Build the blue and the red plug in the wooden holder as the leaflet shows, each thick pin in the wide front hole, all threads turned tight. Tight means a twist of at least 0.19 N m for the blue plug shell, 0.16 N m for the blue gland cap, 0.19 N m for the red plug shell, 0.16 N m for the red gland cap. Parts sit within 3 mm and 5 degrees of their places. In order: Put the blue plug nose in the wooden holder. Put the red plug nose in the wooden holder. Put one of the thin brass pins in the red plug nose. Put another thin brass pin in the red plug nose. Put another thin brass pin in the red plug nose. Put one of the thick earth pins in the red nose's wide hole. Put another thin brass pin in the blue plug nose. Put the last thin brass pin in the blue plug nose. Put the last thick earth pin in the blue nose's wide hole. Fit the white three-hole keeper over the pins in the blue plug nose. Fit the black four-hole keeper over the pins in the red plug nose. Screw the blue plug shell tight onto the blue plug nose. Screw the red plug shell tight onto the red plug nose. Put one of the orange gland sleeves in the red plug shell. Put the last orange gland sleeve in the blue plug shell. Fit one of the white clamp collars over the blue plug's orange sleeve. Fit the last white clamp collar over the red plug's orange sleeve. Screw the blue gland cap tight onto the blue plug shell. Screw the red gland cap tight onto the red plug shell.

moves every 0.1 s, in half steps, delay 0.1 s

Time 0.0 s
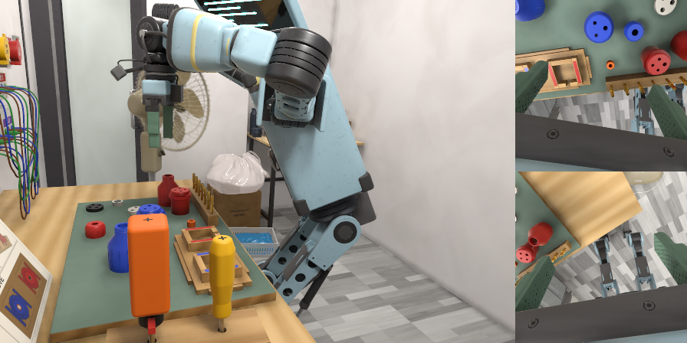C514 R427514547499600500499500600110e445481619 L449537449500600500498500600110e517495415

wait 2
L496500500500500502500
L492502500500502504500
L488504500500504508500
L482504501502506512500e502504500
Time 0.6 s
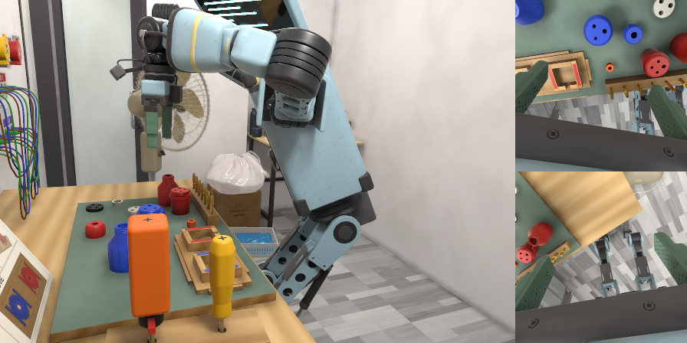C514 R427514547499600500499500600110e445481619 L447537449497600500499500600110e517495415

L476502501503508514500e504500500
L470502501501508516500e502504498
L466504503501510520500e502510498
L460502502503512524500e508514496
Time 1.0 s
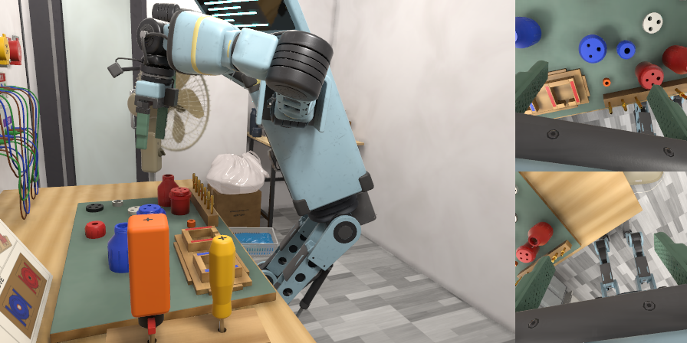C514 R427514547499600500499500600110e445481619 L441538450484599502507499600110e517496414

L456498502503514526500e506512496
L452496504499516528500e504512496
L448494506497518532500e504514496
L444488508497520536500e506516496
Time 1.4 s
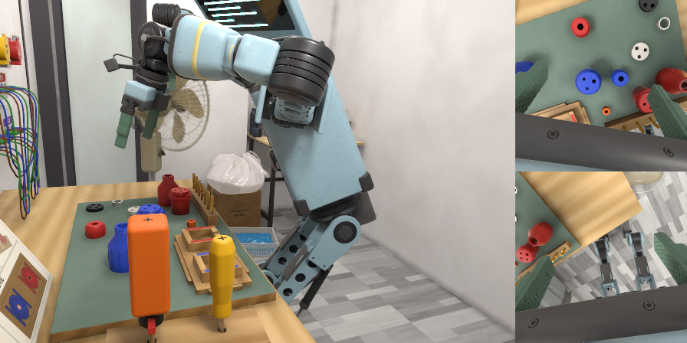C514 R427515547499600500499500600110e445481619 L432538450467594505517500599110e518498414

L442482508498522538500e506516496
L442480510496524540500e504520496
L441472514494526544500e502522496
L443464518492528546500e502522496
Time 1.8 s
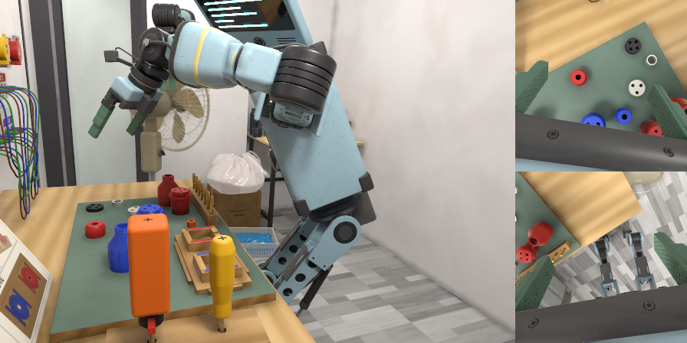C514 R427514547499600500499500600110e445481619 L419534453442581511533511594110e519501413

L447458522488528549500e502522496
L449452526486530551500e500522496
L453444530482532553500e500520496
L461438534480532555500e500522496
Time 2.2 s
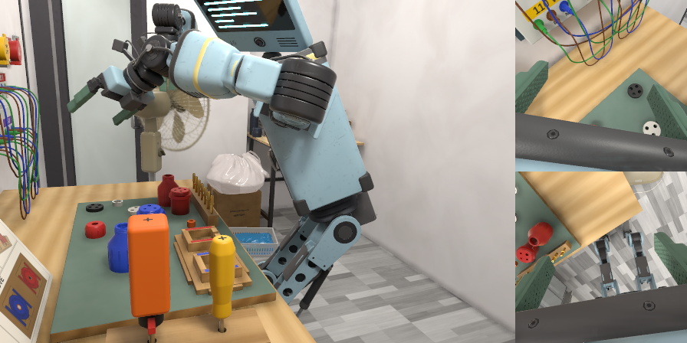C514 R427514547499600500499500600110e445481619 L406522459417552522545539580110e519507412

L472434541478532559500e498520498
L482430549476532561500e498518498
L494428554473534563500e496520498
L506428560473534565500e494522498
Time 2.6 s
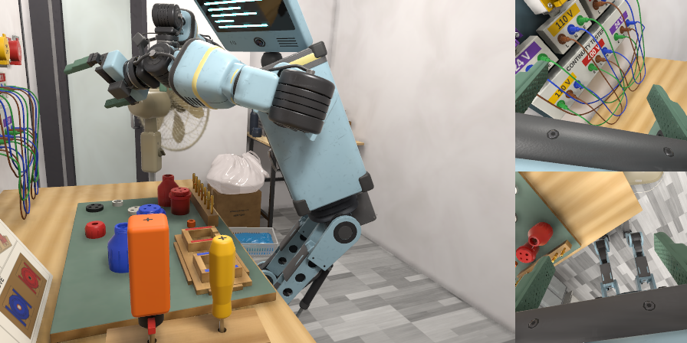C514 R427514547499600500499500600110e445481619 L402509467409521535540567562110e519510412

L521426565471534567500e494520498
L535432569469534569500
L547434570467532573500
L561438570465532579500
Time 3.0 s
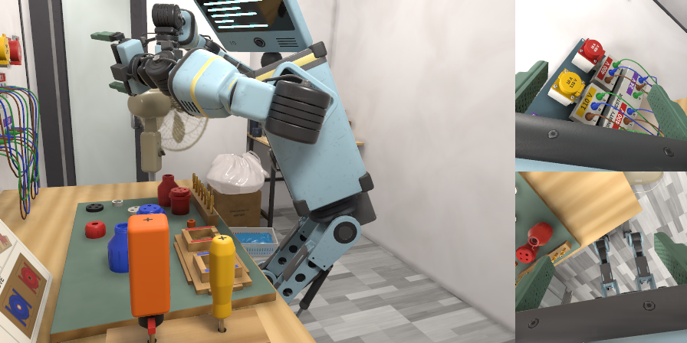C514 R427514547499600500499500600110e445481619 L409491484422482560503595532110e517516411

L577442571460530588500
L587454568456526592500e482518501
L591468564454524596500e478516501
L593488560454522596500e476512501
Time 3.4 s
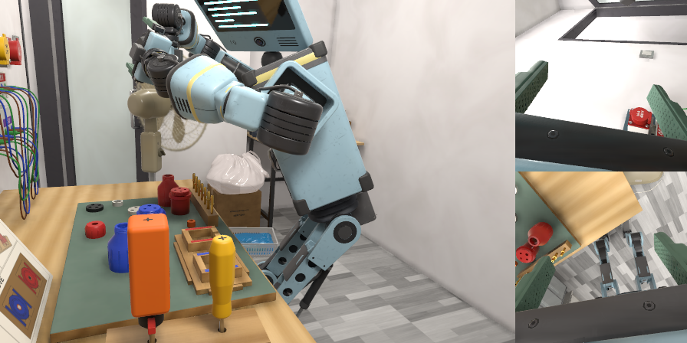C514 R428514547499600500499500600110e445481619 L425481497452464580450586509110e514519411

L588510556454522592500e476510501
L586528551454524592500e472506503
L582544543456526590500e474500503
L573560533455528586500e472500505
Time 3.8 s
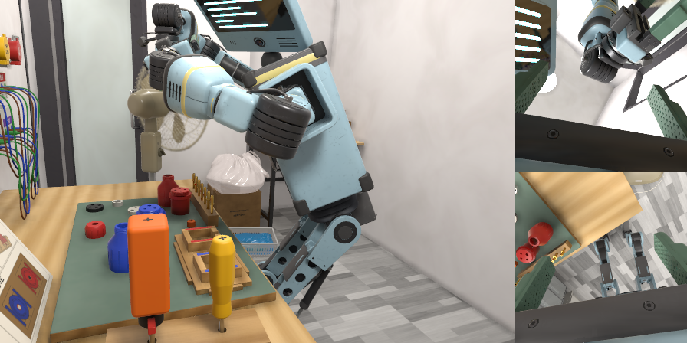C514 R427514547499600500499500600110e445481619 L447487510495479598403524501110e508521412

L563570523455530582500e474498503
L551578512455530576500e474494505
L540584502455532574500e470492507
L528588491455534570500e474488505
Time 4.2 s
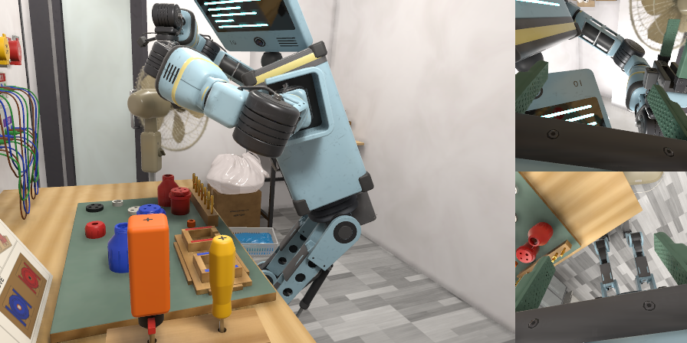C514 R427514547499600500499500600110e445481619 L458501513518512598406474520110e504521413

L515584479457534564500e474488507
L505578468456534558500e478486505
L496574460454534552500e478482505
L490564454456532546500e478484507
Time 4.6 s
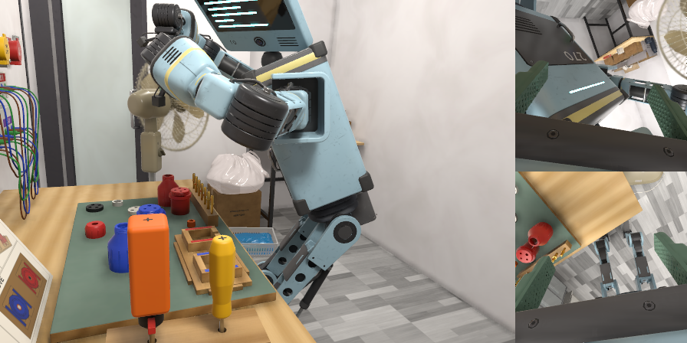C514 R427514547499600500499500600110e445481619 L460520508525554580435448556110e499518414

L484554449458530542500e484484505
L480546445458528538500e486482505
L478536443459526532500e486482505
L476526445461524528500e484482505
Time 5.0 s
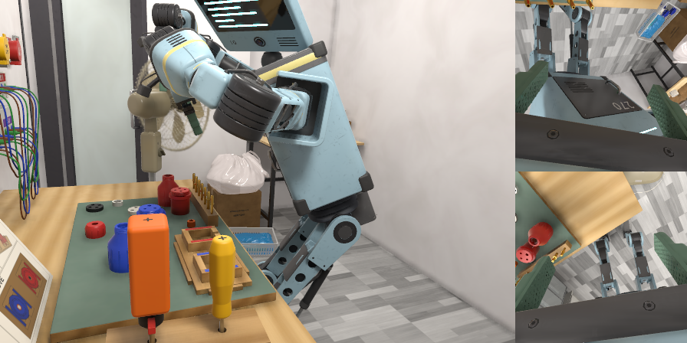C514 R427514547499600500499500600110e445481619 L456531497519583553467455583110e496514415

L476518445463520524500e486484507
L478510449465518519500e492484506
L480506451467516517500e494484504
L482502457471514515500e494486504
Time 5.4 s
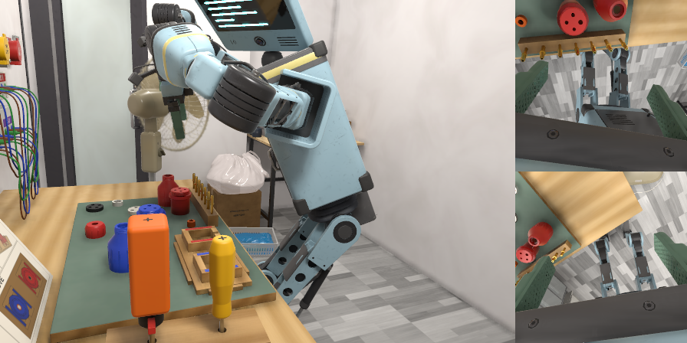C514 R427514547499600500499500600110e445481619 L451534485509596525487476596110e493511416

L484498461474512511500e494488504
L487494467478508509500e496490502
L489496472482506507500e498490502
L491496478486506505500
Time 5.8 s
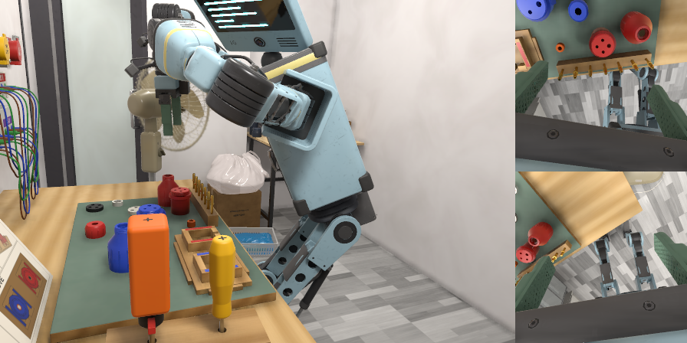C514 R427514547499600500499500600110e445481619 L448534476502600505497495600110e492507417

L493496484490504504500
L496498490494502502500
hold
hold
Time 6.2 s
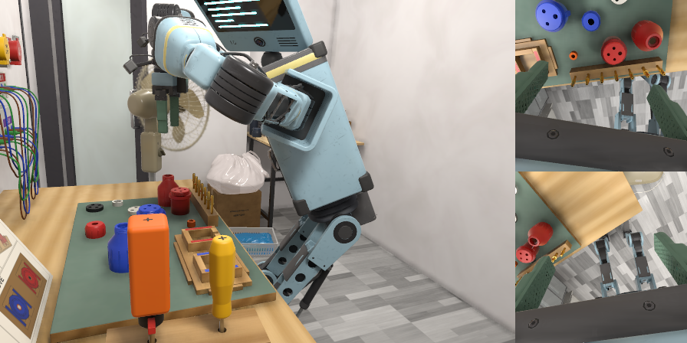C514 R427514547499600500499500600110e445481619 L447533474500600500499500600110e492507417

hold
B500501501
B499504502
B498507504
B498511506
B497514508
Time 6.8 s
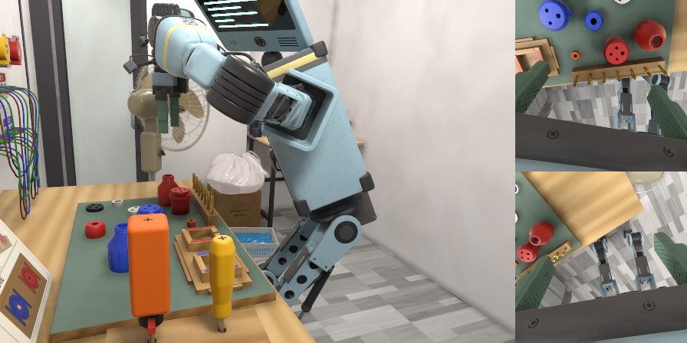C514 R428514545499600500498500600110e445481615 L448533471500600500498500600110e494507414

B497517510
B496520511
B495523513
B494526515
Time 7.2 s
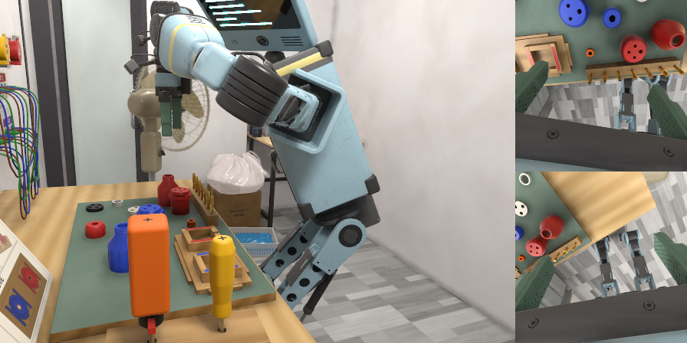C514 R430514535499600500495500600110e445481607 L452533462500600500495500600110e499507407

B494528516
B494531517
B494533518
B493534519
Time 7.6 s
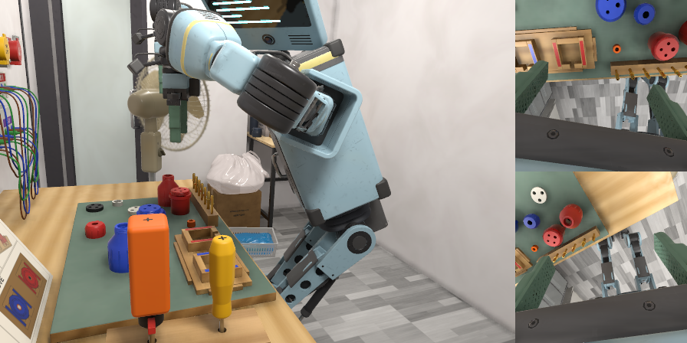C514 R434514517499600500490500600110e445481590 L459533446500600500490500600110e509507393

B492535520
B492536521
B492537521
B492538521
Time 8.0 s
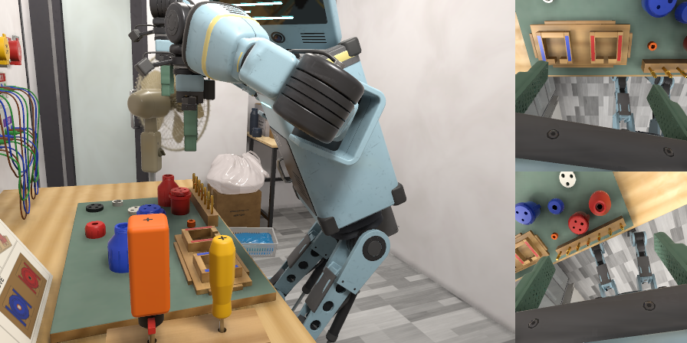C514 R441514496499600500484500599110e447481569 L470533426500600500484500599110e523507377

B492539522
B492538522
B492537521
B492537521
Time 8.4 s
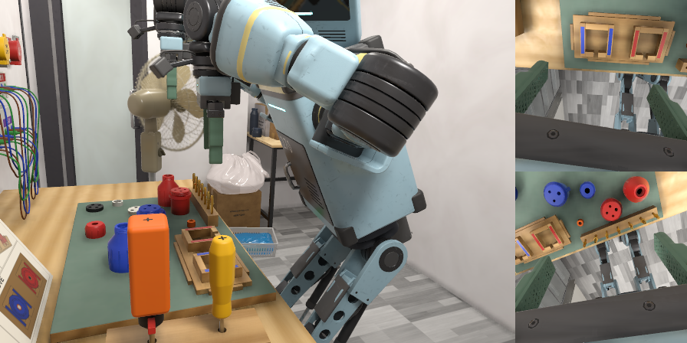C514 R450514470499600500477500597110e452481541 L485534402500600500477500597110e543507355

B492537521
B492535520
B493533519
B494531517
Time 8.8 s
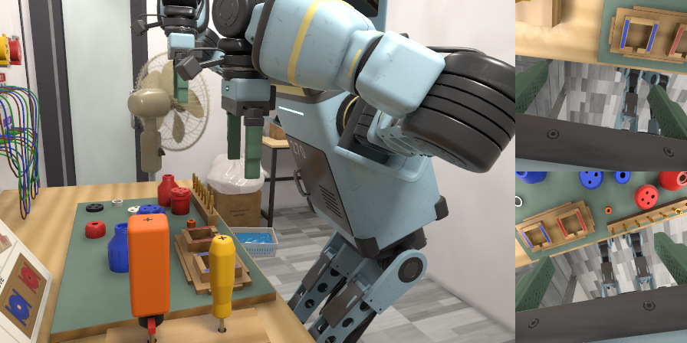C514 R460514449499600500471500596110e457481520 L499534383500600501471500596110e560507341

B494529516
B494527515
B495525514
B495522513
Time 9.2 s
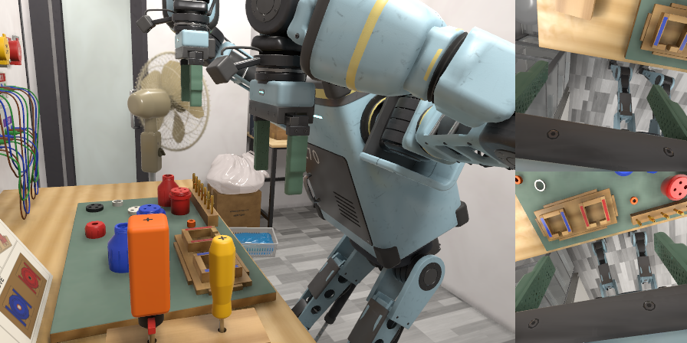C514 R467514434499600500467500594110e461481508 L509534371500600500466500594110e570507332

B496518511
B497515509
B498512507
B498509505
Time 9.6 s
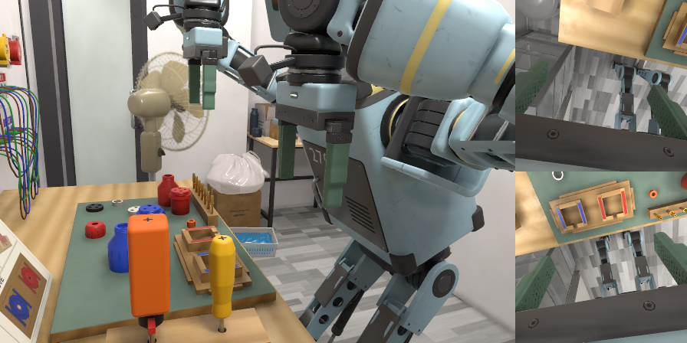C514 R474514423499600500463500593110e465481495 L518534361500600500463500593110e581507324

B499506503
hold
hold
hold
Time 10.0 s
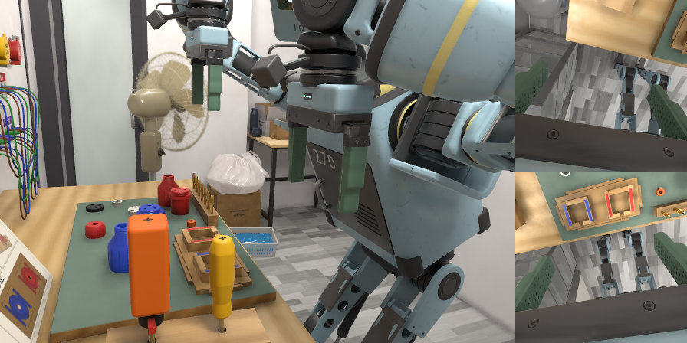C514 R476514420499600500462500593110e466481493 L521534358500600500462500593110e583507323

hold
hold
R486508511500496500468e497494516
R469522523500492500500e489496534
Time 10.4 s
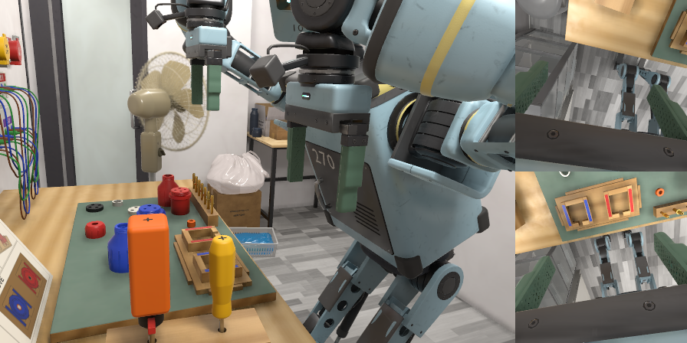C514 R476514420499600500463500593110e466481493 L520534359500600500462500593110e583507323

R452542538500482500500e476516545
R440562547500472500500e464540552
R434576551500468500500e462550556
R432584551500466500500
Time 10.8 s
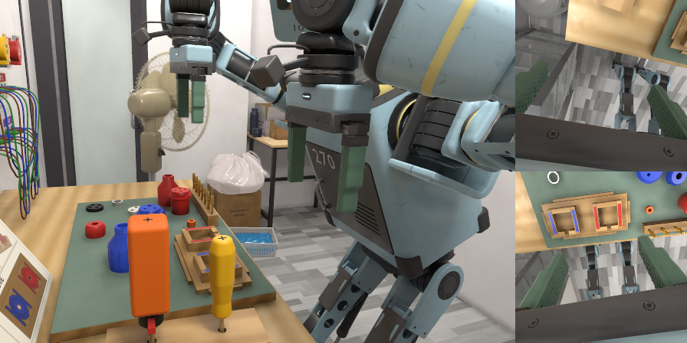C514 R464525429499600500448500585078e459488506 L520534359500600500462500593110e583507323

R434590551500464500500
R438592549500464500500
R444596544502466500500
R450600538502466500500
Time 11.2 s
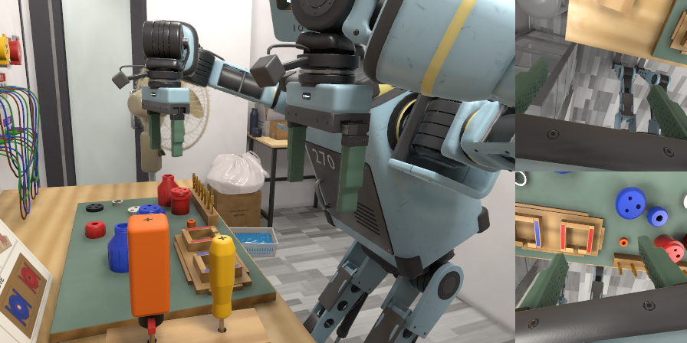C514 R450545440500600500427500568078e453501517 L520533359500600500462500593110e583507323

R461600530500468500500
R471596523500470500500
R483576515500480502500
R492550504500490502500
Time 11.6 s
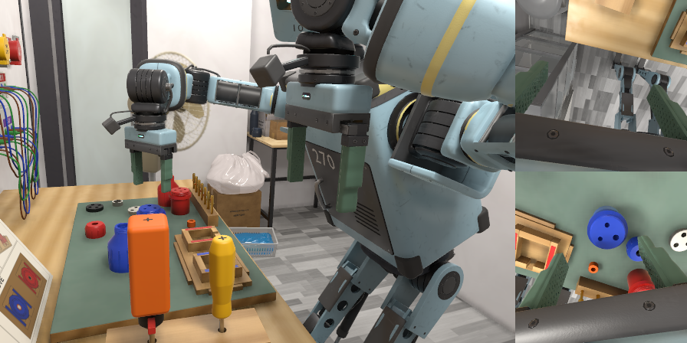C514 R442567447500600501413500549078e451513522 L520534359500600500462500593110e583507323

R498524500500496500500
hold
hold
hold
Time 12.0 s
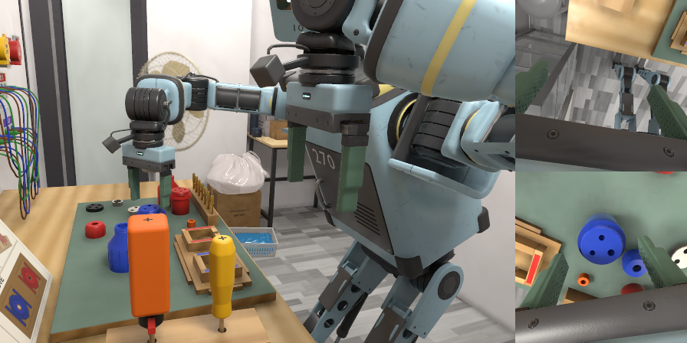C514 R441572447500600501412499547078e451515522 L520533359500600500462500593110e583507323

R500516502
R500532502
R500538500
R498530498
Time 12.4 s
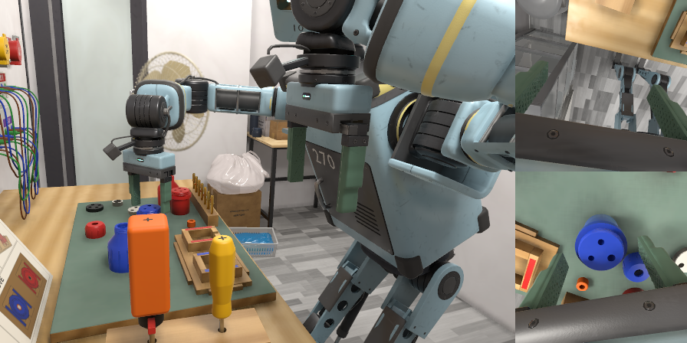C514 R441577447500600501412499547078e451517523 L520534359500600500462500593110e583507323

R500518500
hold
hold
R500500500500500500472
hold
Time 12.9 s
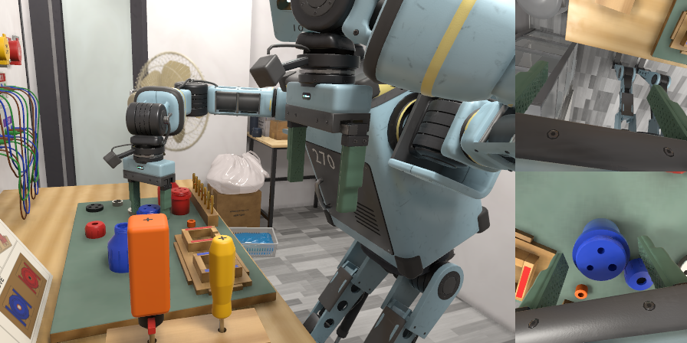C514 R441579447500600501412499547078e451519522 L520533359500600500462500593110e583507323

hold
hold
hold
hold
R500500500500500500491
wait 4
R506478494500508500500
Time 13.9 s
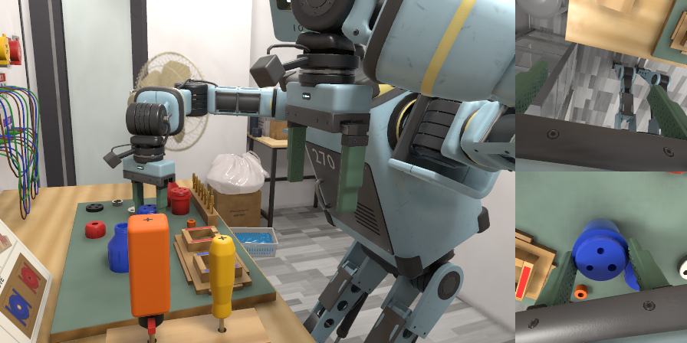C514 R441580447500600501412499547056e451519522 L520534359500600500462500593110e583507323

R517456483500522500500
R542448458500546500500
R565456437500570500500
R579464423500582502500
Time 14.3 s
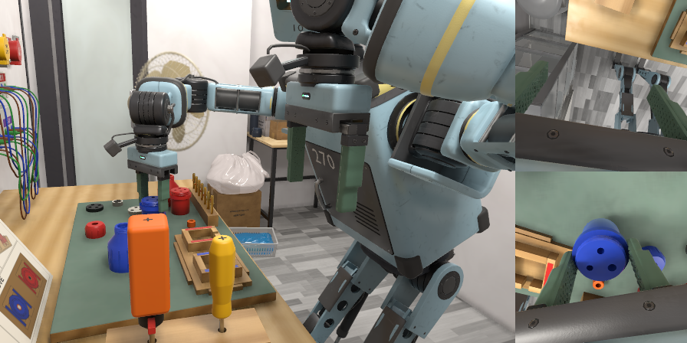C514 R448571441500600500427500568056e451514515 L520533359500600500462500593110e583507323

R585476418500586500500e515476417
R589486414500590500500
R591494414498590500500
R591502414498590500500
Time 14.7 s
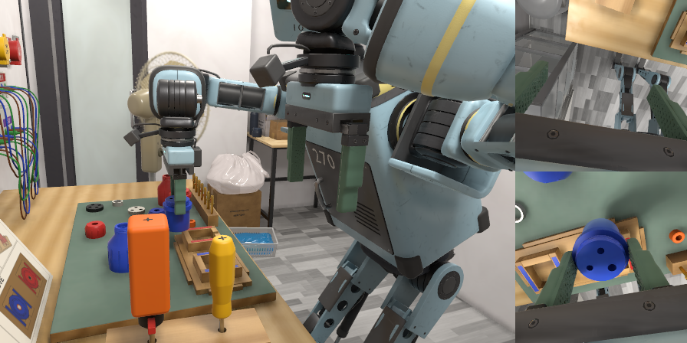C514 R464566425499600501476499597056e454510500 L520533359500600500462500593110e583507323

R587508416498586500500
R567516435500566500500
R544520458500540500500
R521516481498520500500
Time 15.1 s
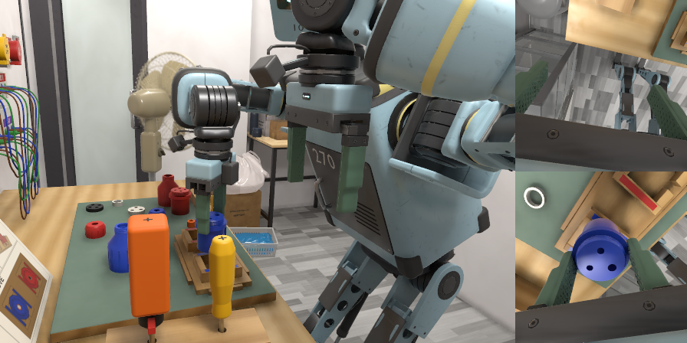C514 R483569406499600501538499592056e463511479 L520534359500600500462500593110e583507323

R506506496
hold
R498500500
hold
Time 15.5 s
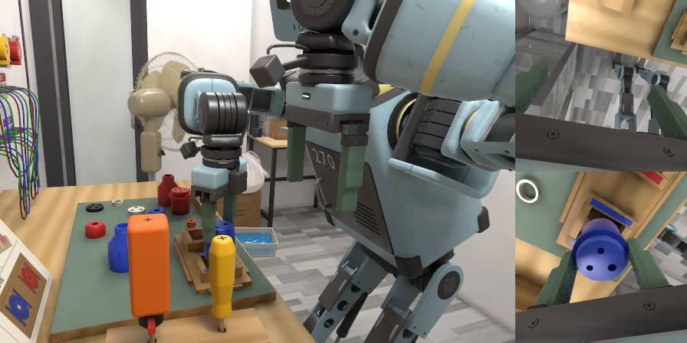C514 R485570405499600500543500590056e464511478 L520533359500600500462500593110e583507323

R498506500
R498512500
R498516500
R500520500
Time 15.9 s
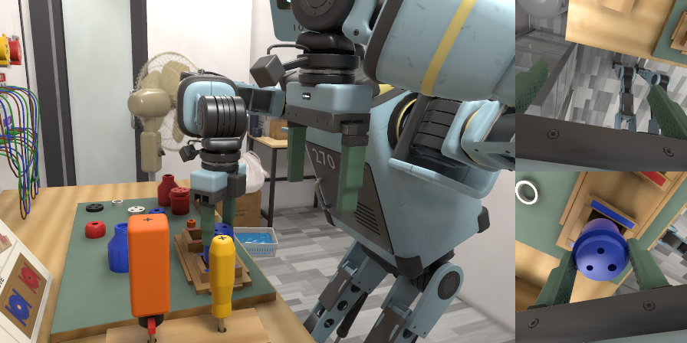C514 R484572405499600500543500590056e463512478 L520534359500600500462500593110e583507323

R500524500
R500526500
R500518500
hold
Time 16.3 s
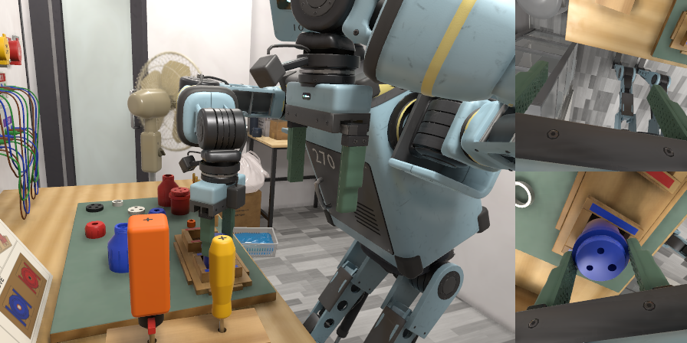C514 R484577405499600500543500590056e463515478 L520534359500600500462500593110e583507323

R500504500
hold
R500504500500500500513
hold
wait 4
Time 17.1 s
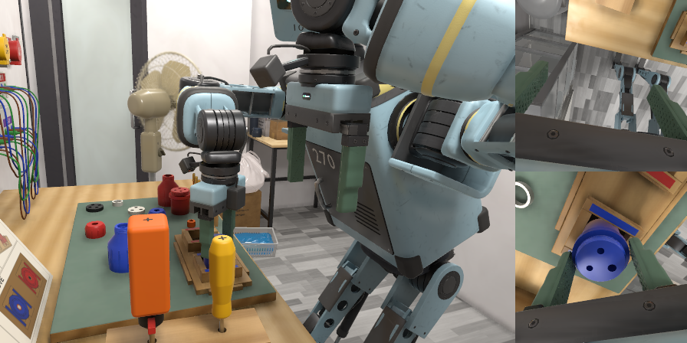C514 R484578405499600500543500590067e463515478 L520534359500600500462500593110e583507323

hold
hold
R500476500500500500510
R496452508
R481438537500496500500e482460539
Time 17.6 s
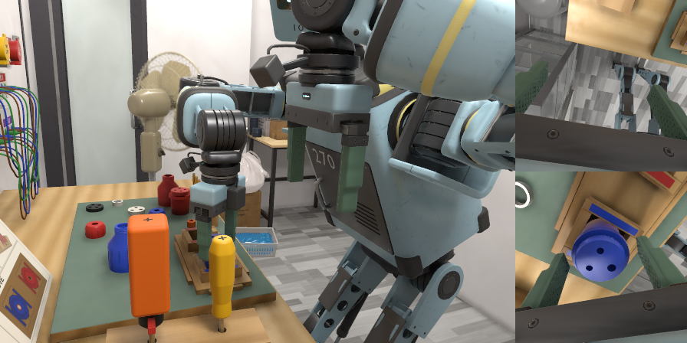C514 R484576405499600500543500590078e463514478 L520534359500600500462500593110e583507323

R469436569500492500500e469456569
R456452598500490500500
R451472612500488498500
R449490618502486498500
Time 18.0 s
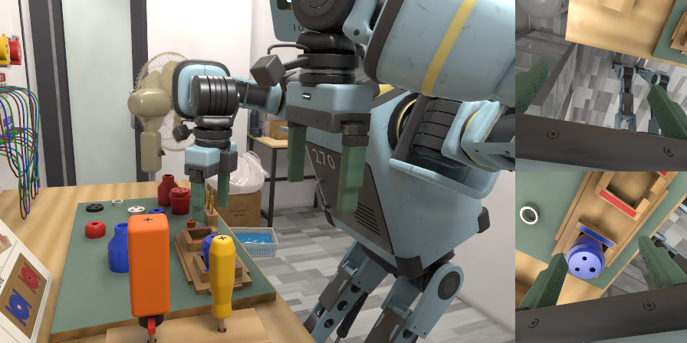C514 R477563422499600500537501593079e455506499 L520533359500600500462500593110e583507323

R449498620502484500500
R449506618502484500500
R447512618502484500500e497508624
R447518618502486500500e507510626
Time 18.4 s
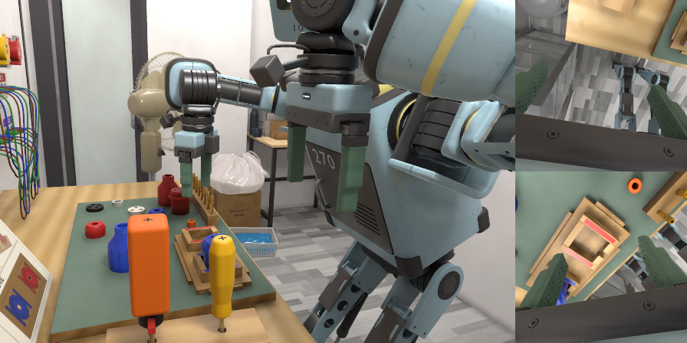C514 R467562445499600500528500596079e452508520 L520534359500600500462500593110e583507323

R449520618500486500500e517518625
R453526612500488498500e525524613
R454528602502490500500e530518603
R467528575502494500500
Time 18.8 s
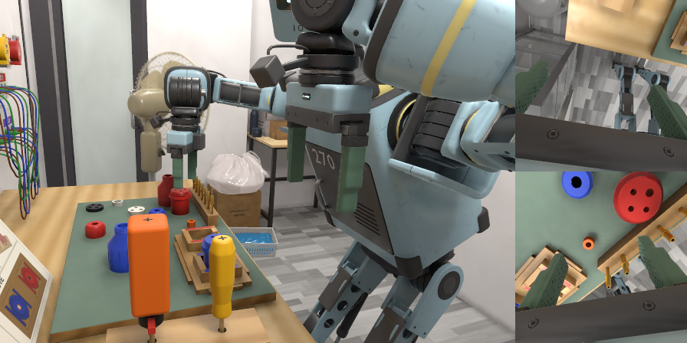C514 R455567473500600499516501599079e457512552 L520534359500600500462500593110e583507323

R480524547502496500500
R491516520
R498506504
hold
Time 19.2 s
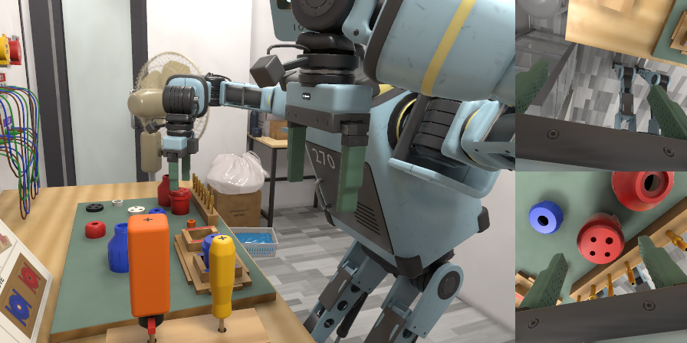C514 R451571482500600500513500599079e459514558 L520534359500600500462500593110e583507323

R500500500
R500502500
R500516500
R500534500
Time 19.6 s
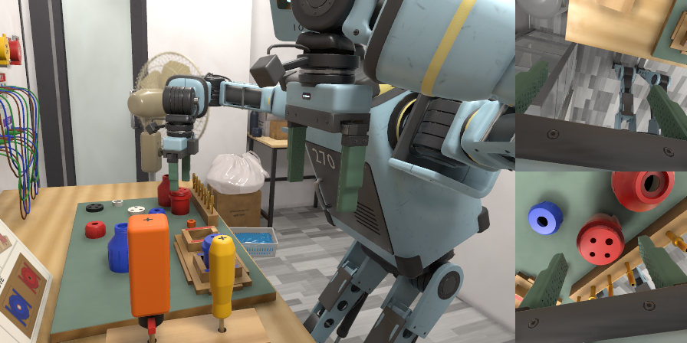C514 R451572482500600500514500599079e459514558 L520533359500600500462500593110e583507323

R500536500
R500530498
R500518498
R500506500
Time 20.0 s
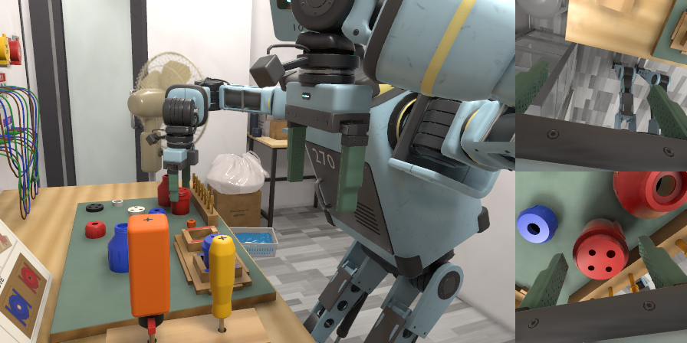C514 R451579482500600501514499599079e459518558 L520534359500600500462500593110e583507323

hold
R500500500500500500472
R500500500
hold
